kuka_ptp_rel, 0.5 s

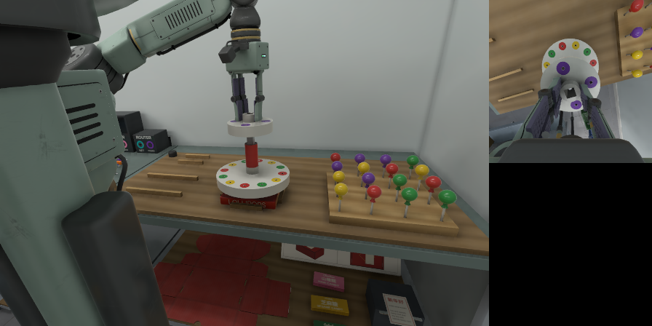R joints -31 116 61 102 56 109 123, 579 -189 230, 0 0 -100, -44 -90 0, 32. Torso joints 607. Base. Camera 6 -255 335, 92 14 -38, 12 -99 -6

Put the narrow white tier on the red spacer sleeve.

PTP_REL {A1 -0.38, A2 -1.33, A3 0.93, A4 2.14, A5 1.05, A6 -1.35, A7 -0.58}
GRIP(19.9)
